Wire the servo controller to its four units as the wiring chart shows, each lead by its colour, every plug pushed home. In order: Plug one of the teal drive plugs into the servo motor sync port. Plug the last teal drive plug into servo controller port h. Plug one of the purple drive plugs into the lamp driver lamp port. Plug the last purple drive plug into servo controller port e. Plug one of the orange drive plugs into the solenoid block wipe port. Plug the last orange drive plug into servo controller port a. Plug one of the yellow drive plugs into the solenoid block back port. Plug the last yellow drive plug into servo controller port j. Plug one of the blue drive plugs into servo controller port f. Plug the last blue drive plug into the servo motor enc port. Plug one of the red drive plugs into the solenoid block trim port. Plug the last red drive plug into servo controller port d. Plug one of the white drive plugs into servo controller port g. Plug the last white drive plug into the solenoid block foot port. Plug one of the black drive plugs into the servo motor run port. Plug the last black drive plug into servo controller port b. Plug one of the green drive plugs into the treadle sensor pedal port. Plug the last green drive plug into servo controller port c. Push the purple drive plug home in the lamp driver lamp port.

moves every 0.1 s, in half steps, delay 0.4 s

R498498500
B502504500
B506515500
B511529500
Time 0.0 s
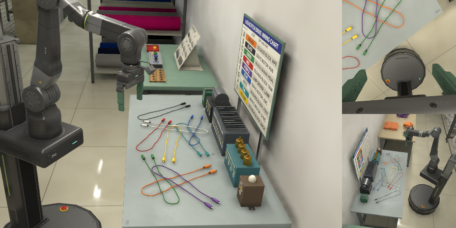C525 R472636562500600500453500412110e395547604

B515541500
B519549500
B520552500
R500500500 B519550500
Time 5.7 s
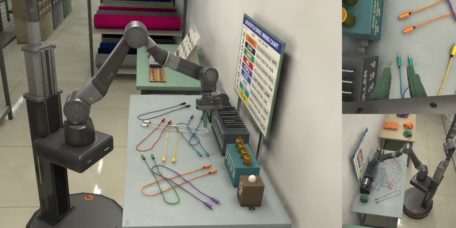C525 R555689624508596472404500474026e468592647

R498536500e500540500
R498536500e500540500
R498538498e500540500
R498536498e500540500
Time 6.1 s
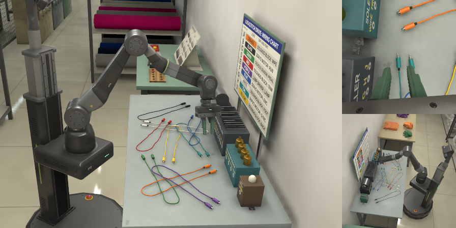C525 R555699624508596472404500474026e468603647

R496528500e498538500
R496516500e496528500
R498506500
hold
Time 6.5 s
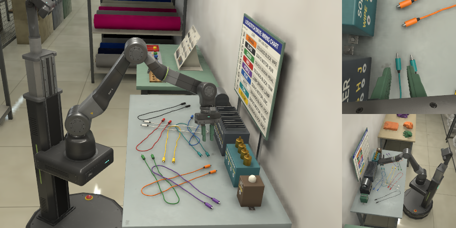C525 R555707624508596472404500474026e468610647

hold
hold
hold
R498512496
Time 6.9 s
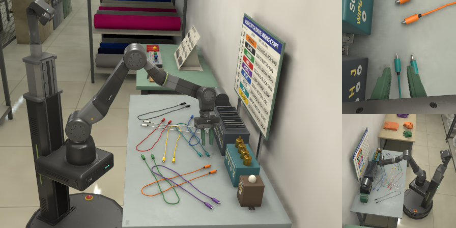C525 R555711624508596472404500474026e467615647

R499526494
R501538494
R500542496498502500500
R498538498
R498530500500500500500
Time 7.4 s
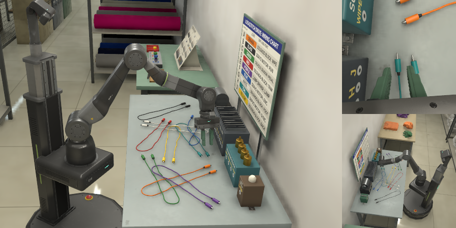C525 R555712624508596472404500474026e468616647

R498518500
R498510500500500500474
R498504500
hold
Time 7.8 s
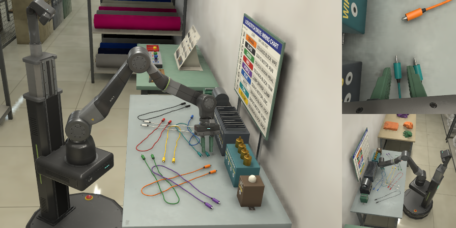C525 R556721623507595471403500475026e472619647

hold
hold
hold
hold
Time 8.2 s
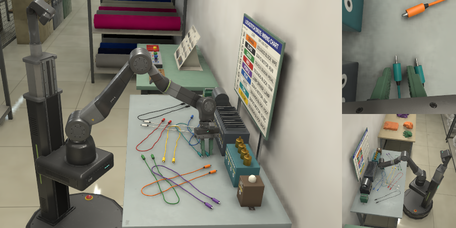C525 R556724623507595471403499474026e473620647

hold
R494486499
R490470503500498500500
R485448515500492498500
R479432530500486500500
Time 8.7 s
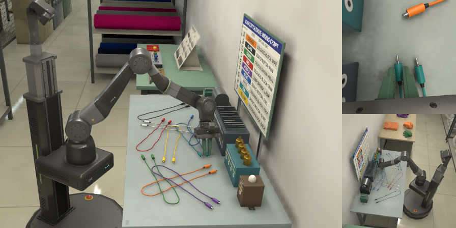C525 R556724623507595471403500474011e473620647

R477428556500476500500
R478438580500466500500
R481456597500458500500
R484472605500452500500
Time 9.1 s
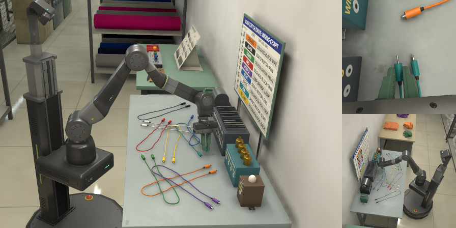C525 R553716625509595471405500470011e469617647

R488486609502448500500
R489492613502446500500
R489496612500444500500
R489498612500444500500
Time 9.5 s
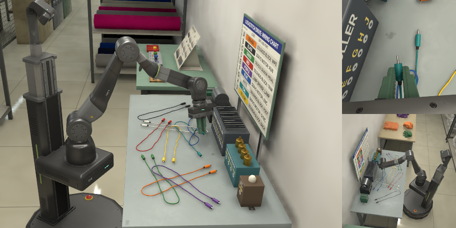C525 R549704647518595475419500441011e456609654

R489500612502444500500
R489500613502446500500
R491500614502450500500
R495504612502452500500
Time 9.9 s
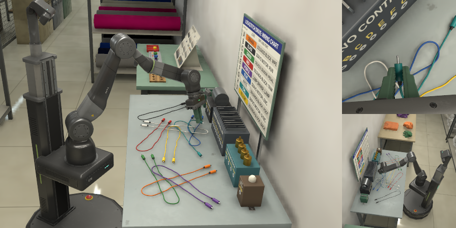C525 R548703669525595483446499416011e452607660

R504512607500458500500
R513520598500466500500
R524530569502476500500
R533536537502486500500
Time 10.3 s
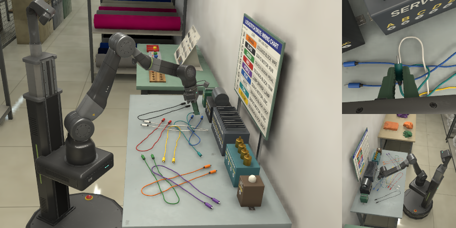C525 R546704697530595496488500401011e451609670

R531532515
R526526504
R518516500
R510510499
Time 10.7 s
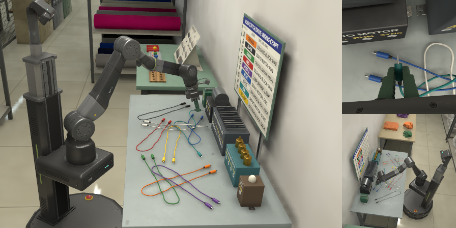C525 R551709713530595501507499400011e455615677

hold
hold
hold
hold
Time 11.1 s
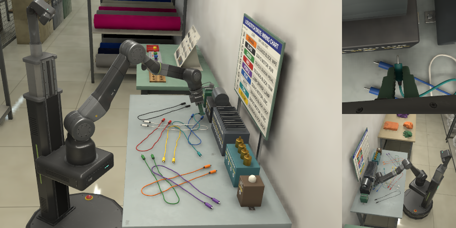C525 R556715714529596502508500400011e462620680

R500496498500500502500
R504494498500498504500
R504496498
R504498498
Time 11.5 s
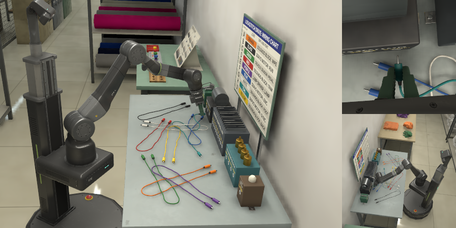C525 R556715714530595502508500400011e462620680

R506498501
R508498501
R510500499
R512500499
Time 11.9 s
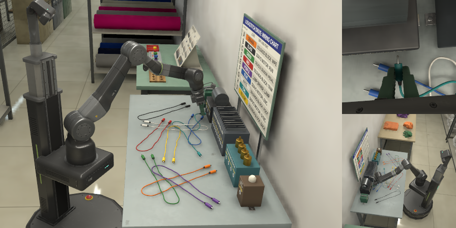C525 R557715714528596502509500400011e463621680

R514498501
R518498502
R518498502
R520500502
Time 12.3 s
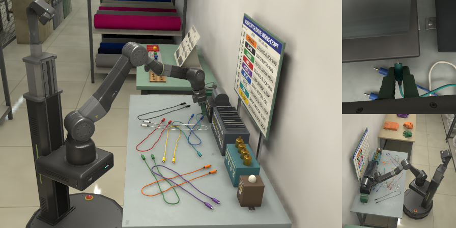C525 R560715714528596502509499400011e465623680

R518500502
hold
R506500499
R500500498
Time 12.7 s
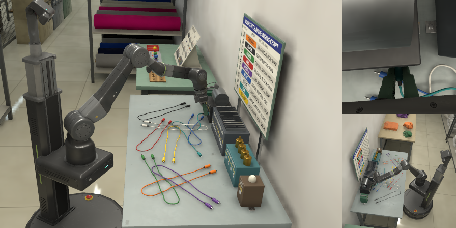C525 R562715714527596502508499400011e466625681

R498498498
hold
hold
R500498498500500500510
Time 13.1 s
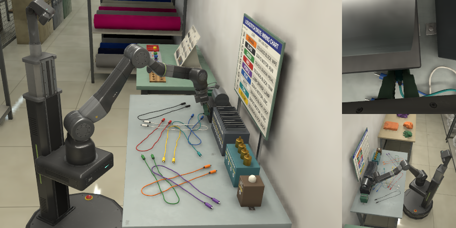C525 R562715714527596502508499400011e467625681

hold
hold
hold
hold
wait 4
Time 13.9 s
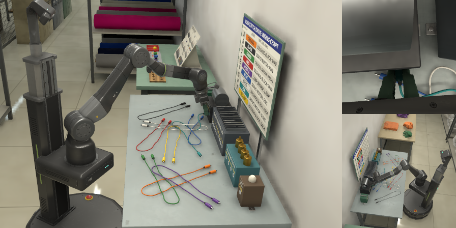C525 R562715714527596502509500400011e466624681

hold
R494492499
R490480499
R485468493500502498500
R480458480500506500500
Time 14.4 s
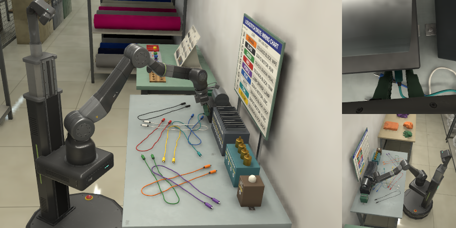C525 R562715714528596502509500400021e466624681

R476456458500514500500
R479466426500526500500
R479480400500536500500
R483490386500544498500
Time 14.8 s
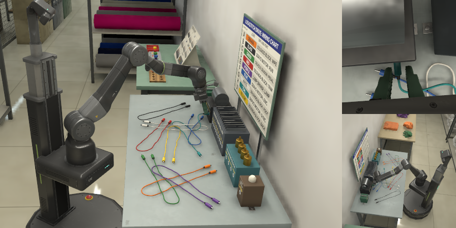C525 R560710713528596502507499400021e464622679

R483498382500552498500
R485502380500556500500
R485502382500558500500
R485504382498558500500
